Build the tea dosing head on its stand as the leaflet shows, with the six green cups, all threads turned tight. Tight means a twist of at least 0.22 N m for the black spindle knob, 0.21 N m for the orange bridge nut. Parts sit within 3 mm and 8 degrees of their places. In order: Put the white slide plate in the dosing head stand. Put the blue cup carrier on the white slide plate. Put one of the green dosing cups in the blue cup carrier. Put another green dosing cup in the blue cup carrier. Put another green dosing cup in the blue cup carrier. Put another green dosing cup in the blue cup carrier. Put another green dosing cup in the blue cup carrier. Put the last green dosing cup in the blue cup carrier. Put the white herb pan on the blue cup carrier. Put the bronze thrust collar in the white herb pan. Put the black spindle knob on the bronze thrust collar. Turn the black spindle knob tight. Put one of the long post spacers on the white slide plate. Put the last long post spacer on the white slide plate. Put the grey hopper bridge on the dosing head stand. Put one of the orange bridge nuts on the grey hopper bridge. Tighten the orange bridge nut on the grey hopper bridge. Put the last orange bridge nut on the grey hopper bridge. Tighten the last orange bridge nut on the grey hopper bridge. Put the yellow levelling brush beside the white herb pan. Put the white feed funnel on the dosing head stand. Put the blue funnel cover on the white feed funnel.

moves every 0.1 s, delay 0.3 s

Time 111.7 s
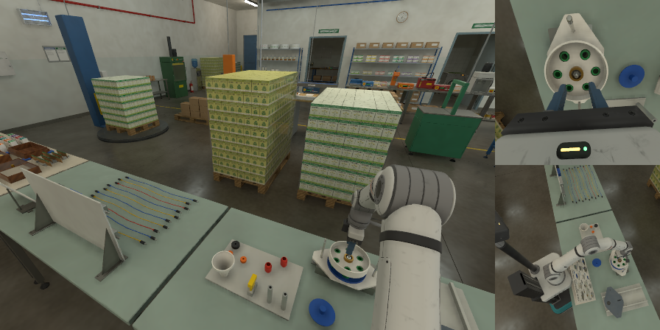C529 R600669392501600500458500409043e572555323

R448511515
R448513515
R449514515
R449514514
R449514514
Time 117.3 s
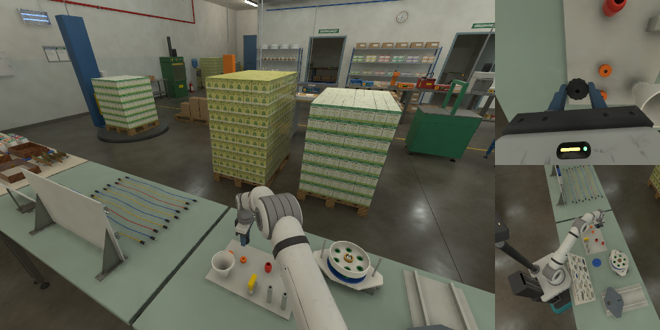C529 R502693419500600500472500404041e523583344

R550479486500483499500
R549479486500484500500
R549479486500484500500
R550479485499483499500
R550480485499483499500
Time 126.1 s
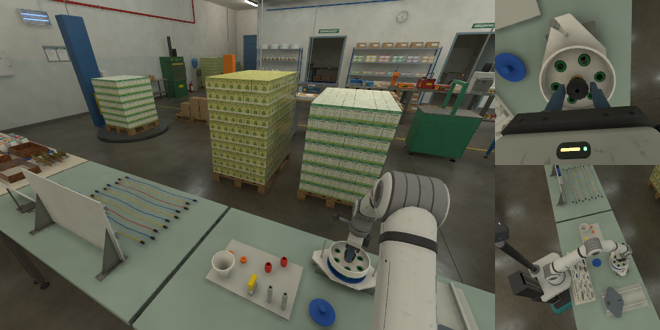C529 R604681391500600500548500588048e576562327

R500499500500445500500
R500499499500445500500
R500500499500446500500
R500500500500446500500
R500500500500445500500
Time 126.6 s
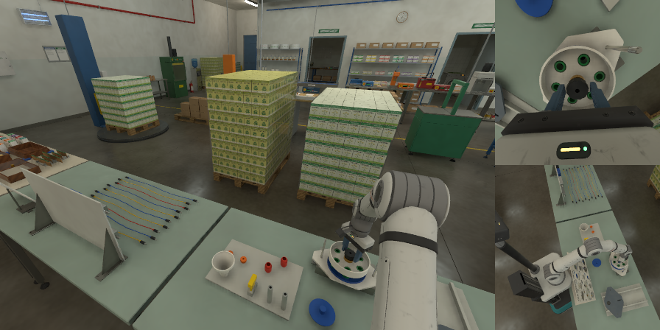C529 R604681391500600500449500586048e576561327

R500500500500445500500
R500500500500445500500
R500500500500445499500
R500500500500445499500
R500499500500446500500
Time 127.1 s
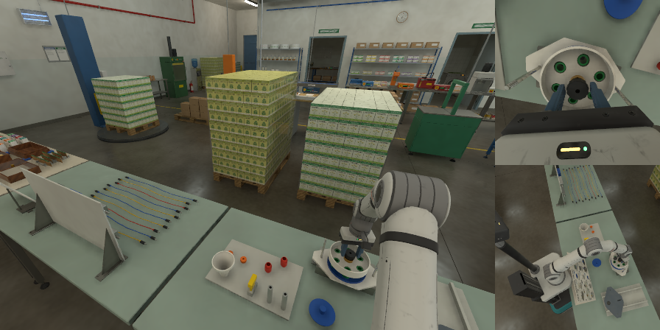C529 R604681391500600500400500501048e576561327

R500499500500446500500
R500500499500445500500
R500500499500445500500
R500500500500445500500
R500500500500445500500
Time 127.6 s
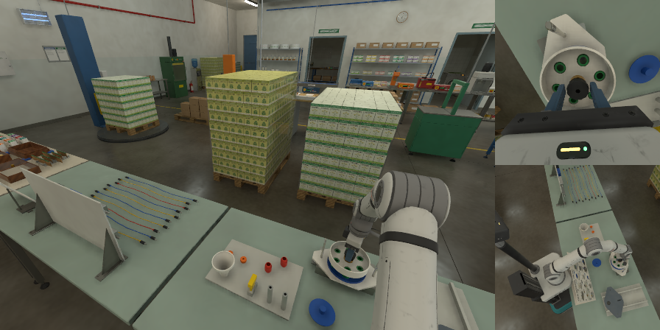C529 R604681391500600500447500415048e576562327

R500500500500445499500
R500499500500446500500
R500499500500449500500
R500500500500468500500
R500500500500489500500
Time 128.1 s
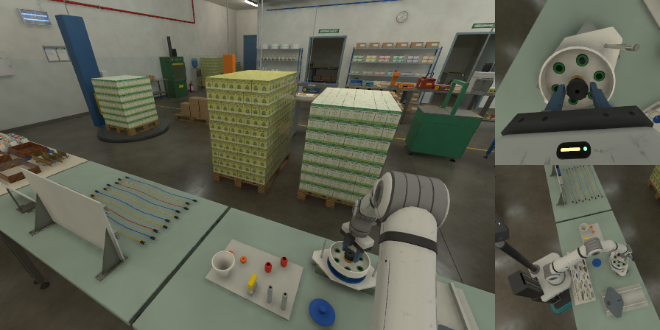C529 R604681391500600500546500411048e576562327

hold
R500500500500500500460
R500500500500500500460
R500499500500500500460
R500499499500500500460
R500499499500500500490
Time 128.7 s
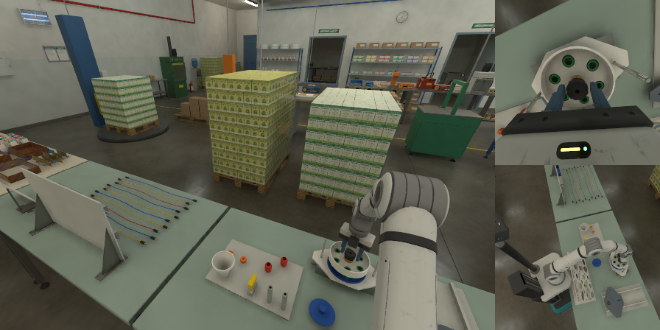C529 R604681391500600499576500435048e576562327

R500499499500500500490
R500499499500504500490
R500499499500523500500
R500499499500544500500
R500499499500553500500
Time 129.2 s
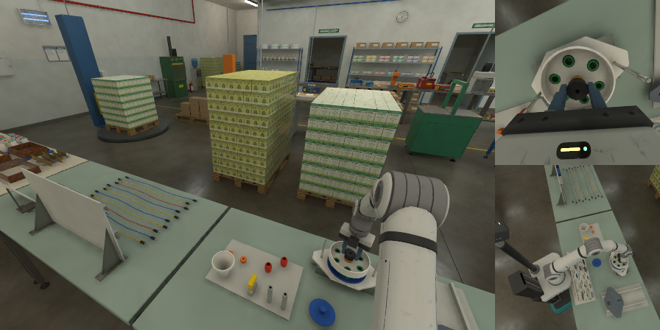C529 R604681391500600499576500435040e576562327

R500499500500555500500
R500499500500555500500
R500499500500555500500
R500499500500555500500
R500499500500555499500
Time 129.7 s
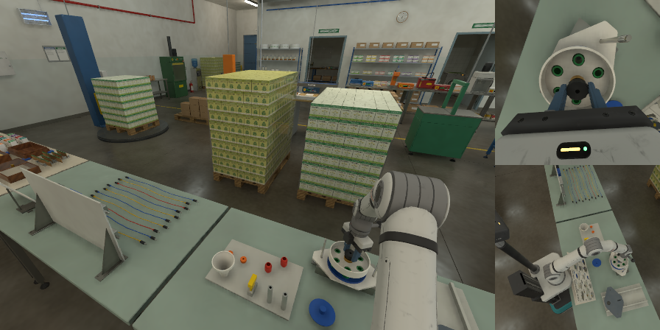C529 R604681391500600500502500400040e576562327

R500500500500555499500
R500500500500555500500
R500500500500555500500
R500500500500555500500
R500500500500555500500
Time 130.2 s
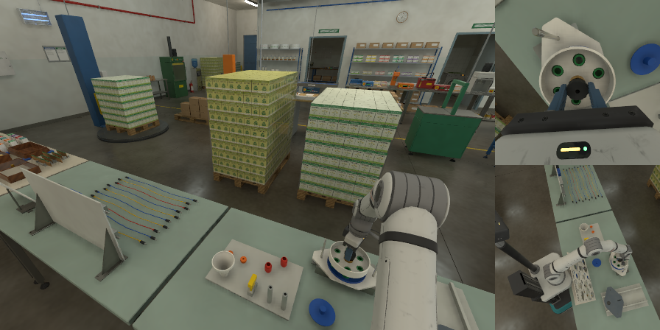C529 R604681391500600500415500447040e576562327

R500500500500555500500
R500500500500555500500
R500500500500555500500
R501500500500555500500
R501500500500555500500
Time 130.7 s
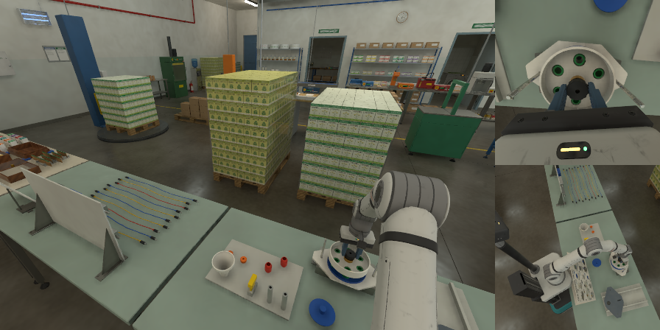C529 R604681391500600500411500546040e576562327

R501500500500555500500
R501500500500555500500
R501500500500555500500
R501500500500555500500
R501500500500555500500
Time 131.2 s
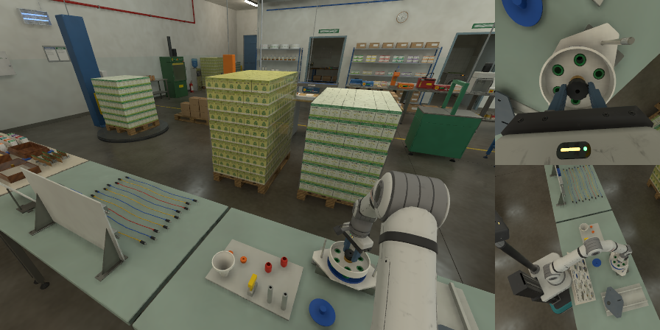C529 R604681391500600500494500600040e576562327

R501500499500555500500
R501500499500555500500
R501500499500555500500
R500500499500555500500
R500500499500552500500
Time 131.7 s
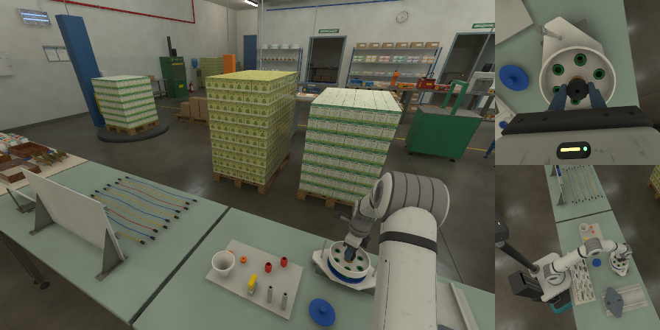C529 R604681391500600500582500557040e576562327

R500500499500532500500
R500500499500511500500
R500500499500502500500
hold
R500500499500500500510
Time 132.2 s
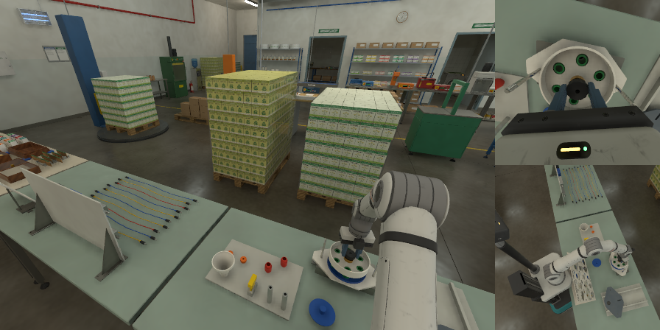C529 R604681391500600500598500481040e576562327

R500500499500500500508
hold
hold
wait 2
R500499500500496500500
R500499500500477500500
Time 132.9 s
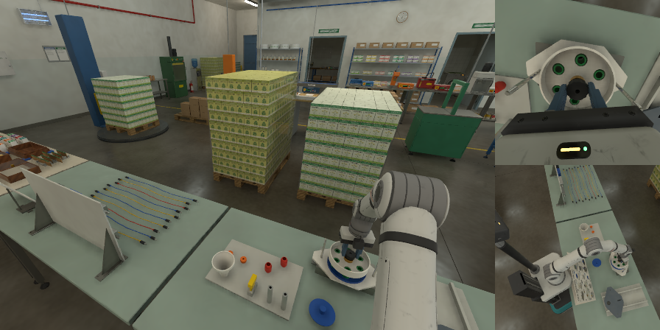C529 R604681391500600500598500480044e576562327

R500499500500457500500
R500500500500447500500
R500500500500445500500
R500500500500445500500
R500500500500445500500
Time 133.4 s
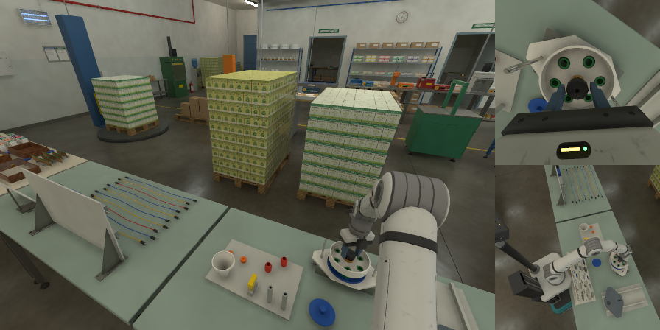C529 R604681391500600500594500533048e576562327

R500500500500445500500
R500499500500446500500
R500499500500446500500
R500500500500445500500
R500500500500445500500
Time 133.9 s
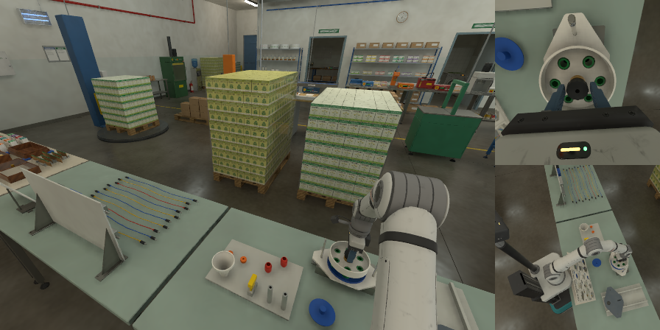C529 R604681391500600500530500595048e576562327

R500500500500445500500
R500500499500445500500
R500500499500446500500
R500499500500446500500
R500499500500445500500
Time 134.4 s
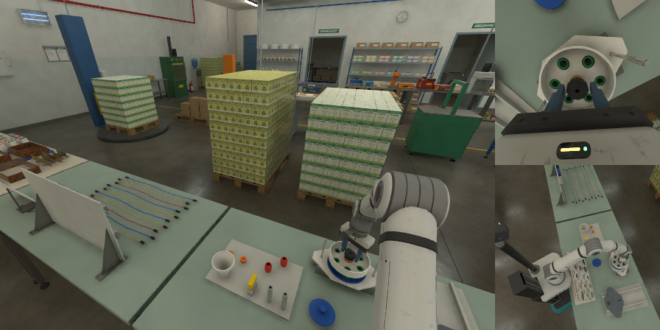C529 R604681391500600500434500575048e576562327

R500500500500445500500
R500500500500445500500
R500500500500445499500
R500500500500445499500
R500499499500446500500
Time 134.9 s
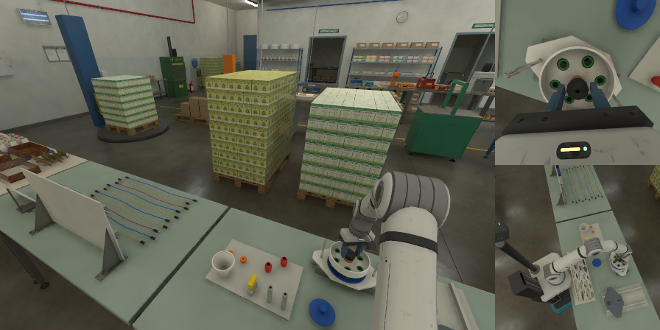C529 R604681391500600500404500472048e576562327

R500499499500446500500
R500500500500445500500
R500500500500445500500
R500500500500445500500
R500500500500445500500
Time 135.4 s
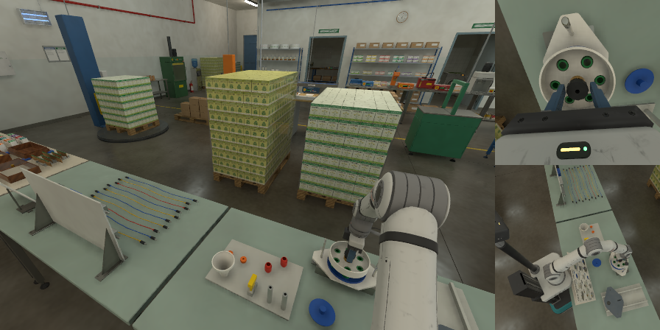C529 R604681391500600500464500407048e576562327

R500500500500446500500
R500500500500449500500
R500499500500468500500
R500499500500489500500
hold
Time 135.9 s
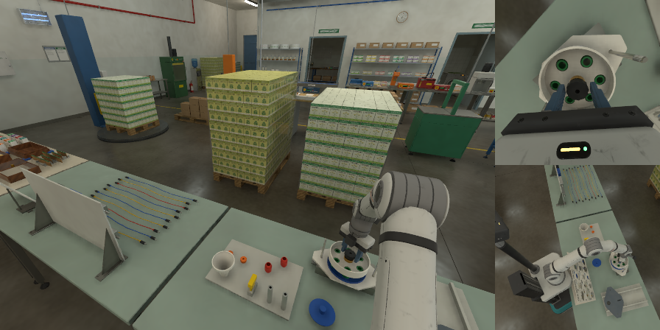C529 R604681391500600500561500421048e576562327

R500500500500500500460
R500500499500500500460
R500500499500500500460
R500500500500500500460
R500500500500500500490
R500500500500500500490
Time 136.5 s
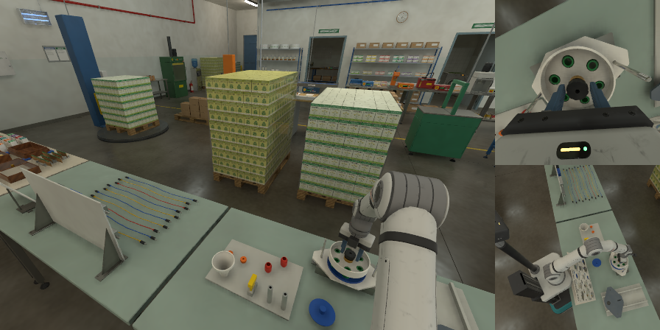C529 R604681391500600500575500434041e576562327

R500500500500504500490
R500500500500523500500
R500500500500543500500
R500500500500553500500
R500500500500555500500
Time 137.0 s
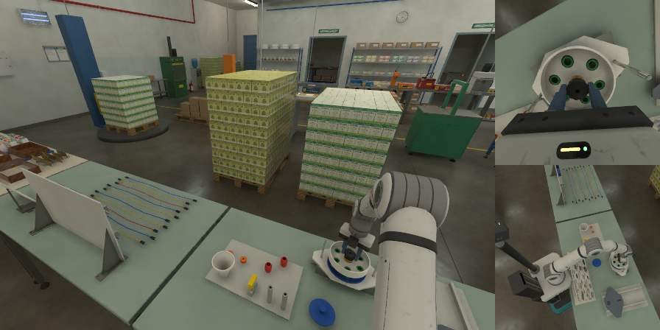C529 R604681391500600499570500429040e576562327

R500500500500555500500
R500500500500555500500
R500500500500555500500
R500500500500555500500
R500500500500555500500
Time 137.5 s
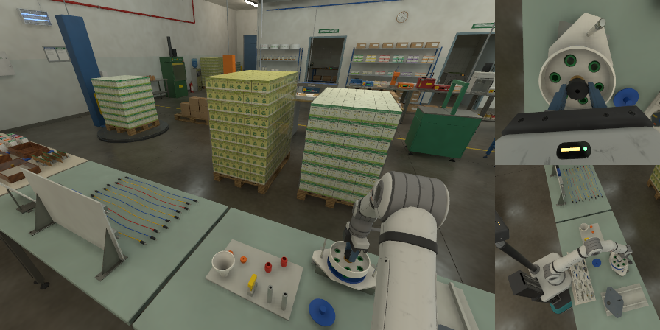C529 R604681391500600500469500405040e576562327

R500500500500555500500
R500500500500555500500
R500500500500555500500
R500500500500554500500
R500500500500554500500
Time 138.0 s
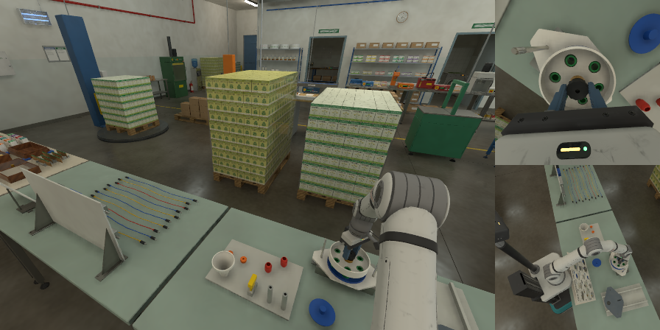C529 R604681391500600500403500477040e576562327

R500500500500555500500
R500500500500555500500
R500500500500555500500
R500500500500555500500
R500500500500555500500
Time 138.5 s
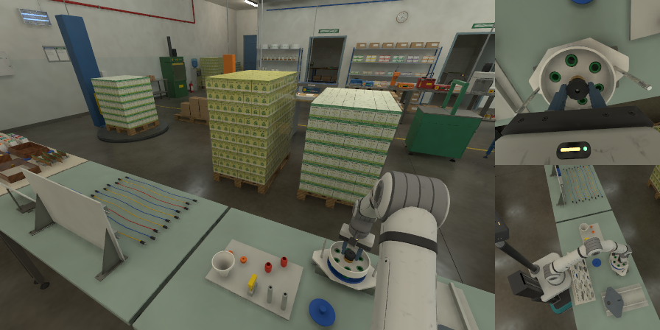C529 R604681391500600500430500571040e576562327

R500500500500555500500
R500500500500555500500
R500500500500555500500
R500500500500555500500
R500500500500555500500
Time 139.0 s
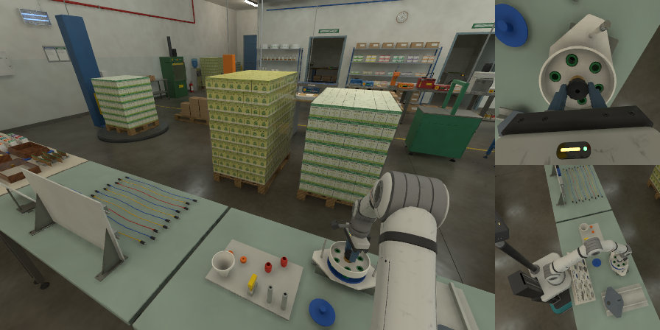C529 R604682391500600500525500597040e576562327

R500500500500555500500
R500500500500555500500
R500500500500555500500
R500500500500551500500
R500500500500532500500
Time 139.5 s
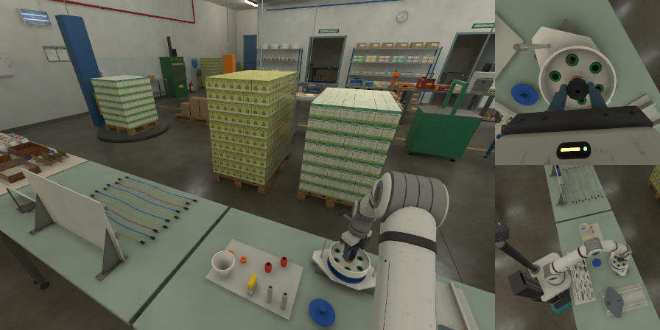C529 R604682391500600500593500538040e576562327

hold
R500500500500502500500
hold
hold
R500500500500500500510
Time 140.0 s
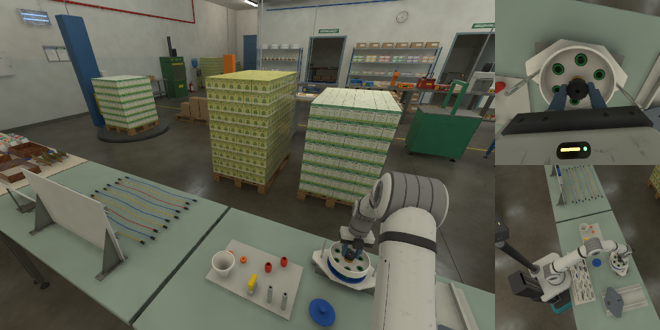C529 R604682391500600500598500479040e576562328

R500500500500500500508
hold
hold
R500500499500496500500
R500500499500477500500
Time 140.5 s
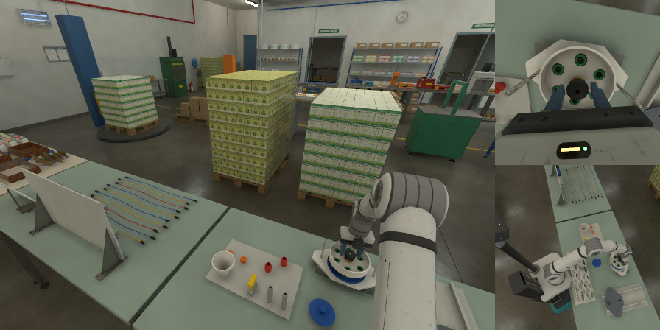C529 R604682391500600500598500479049e576562327

R500499500500457500500
R500499500500447500500
R500500500500445500500
R500500500500445500500
R500500500500445500500
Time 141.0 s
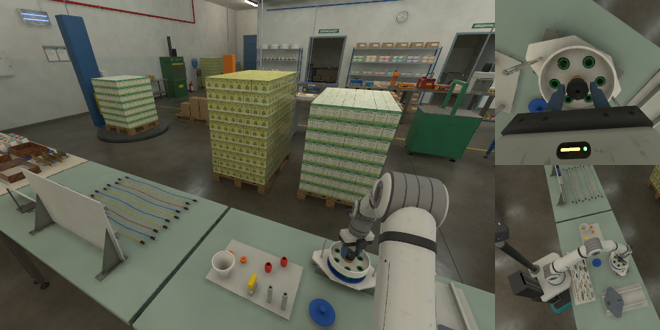C529 R604682391500600500598500522048e576562327

R500499500500445500500
R500499499500445500500
R500500499500446500500
R500500500500446500500
R500500500499445500500
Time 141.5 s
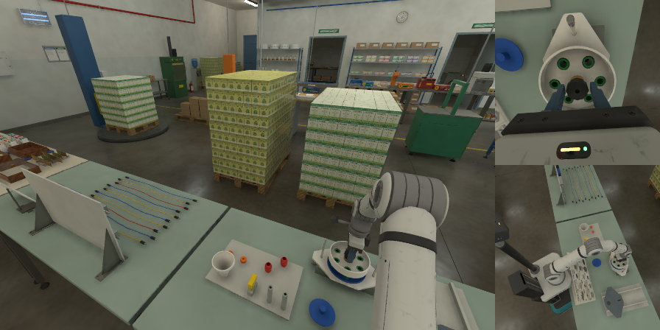C529 R604682391501600500521500598048e576562327

R500500500499445500500
R500500500500445500500
R500500500500445500500
R500499500500445500500
R500499500500446500500
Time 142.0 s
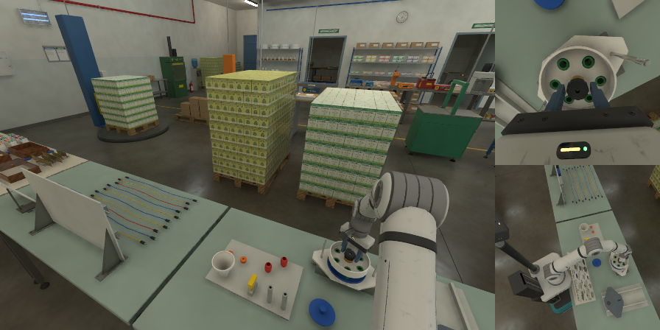C529 R604682391500600500435500576048e576562327

R500500500500446500500
R500500499500445500500
R500500499500445500500
R500500500500445500500
R500500500500445500500
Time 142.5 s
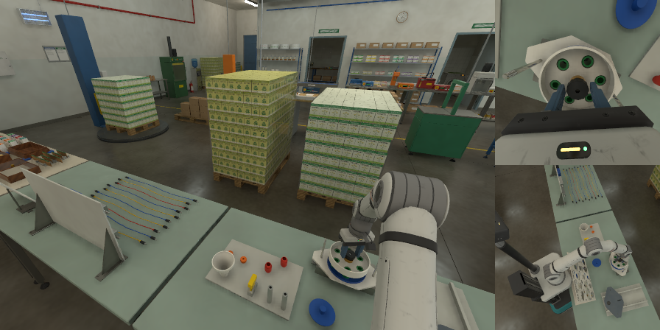C529 R604682391500600500401500483048e576562327

R500500500500445500500
R500499500500446500500
R500499500500446499500
R500500500500445499500
R500500499500445500500
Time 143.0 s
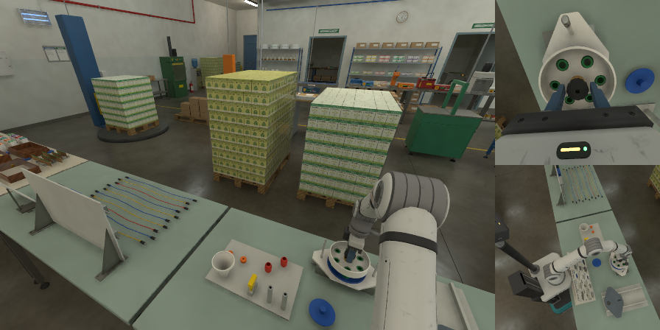C529 R604682391499600500473500404048e576562327

R500500499500445500500
R500499500500449500500
R500499500500468500500
R500500500
hold
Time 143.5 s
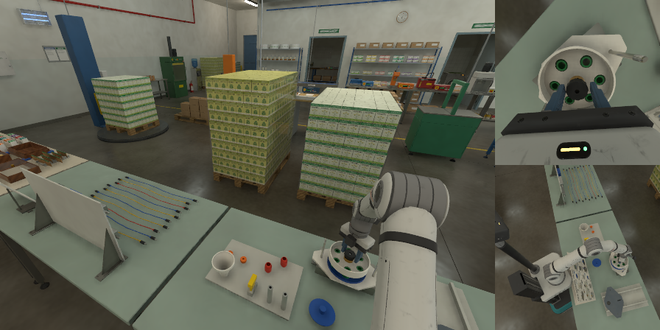C529 R604682391500600500561500420048e576562327

R500500500500500500460
R500500500500500500460
R500500500500500500460
R500500500500500500460
R500499499500500500490
R500499499500500500490
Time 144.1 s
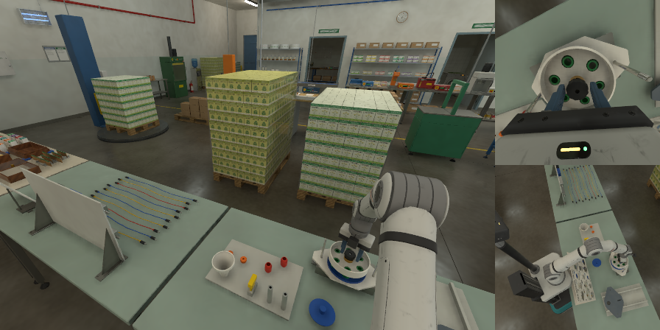C529 R604682391500600500574500433042e576562327

R500499499500504500490
R500500499500523500500
R500500499500543500500
R500500500500553500500
R500500500500555500500
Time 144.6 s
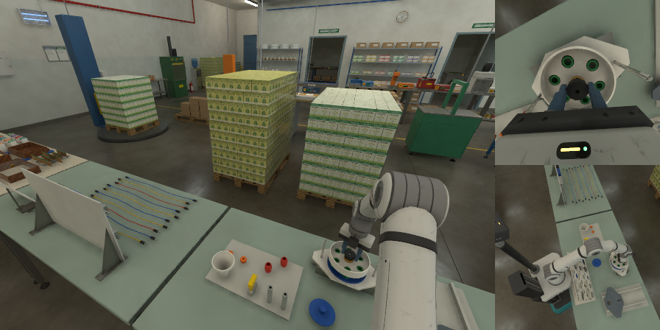C529 R604682391500600500570500429041e576562327

R500500500500555500500
R500500500500554500500
R500500500500554500500
R500500500500555500500
R500500500500555500500
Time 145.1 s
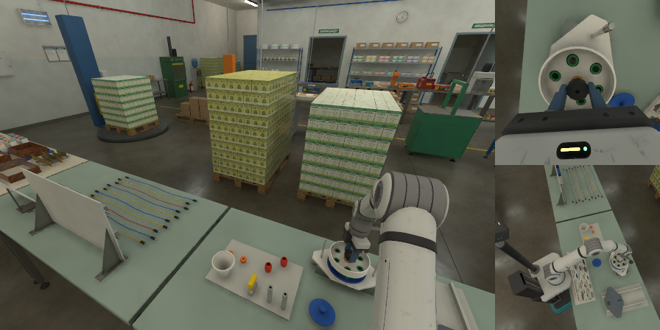C529 R604682391500600500479500402041e576562327

R500500500500555500500
R500500500500555500500
R500500500500555500500
R500500500500555500500
R500500500500554500500
